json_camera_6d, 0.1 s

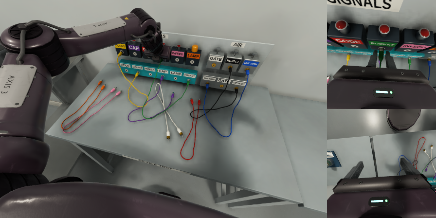R 442 36 227, 0 62 79, -97 -19 15, 110. L -10 -264 711, 17 -2 99, 97 20 -16, 24. Base. Head 14 52. Camera 583, 0 -61 -79
{"right": {"position": [0.442, 0.036, 0.227], "rotation": [-0.242, 0.765, -0.597, -0.970, -0.191, 0.148], "gripper": 0.110}, "left": {"position": [-0.010, -0.264, 0.711], "rotation": [0.192, -0.980, -0.053, 0.967, 0.198, -0.159], "gripper": 0.024}, "base": [0.000, 0.000, 0.000], "head": [0.244, 0.906]}

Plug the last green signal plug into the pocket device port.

{"right": {"position": [0.442, 0.036, 0.226], "rotation": [-0.242, 0.765, -0.597, -0.970, -0.191, 0.148], "gripper": 0.110}, "left": {"position": [-0.011, -0.264, 0.708], "rotation": [0.191, -0.980, -0.053, 0.967, 0.197, -0.159], "gripper": 0.023}, "base": [0.000, 0.000, 0.000], "head": [0.243, 0.906]}
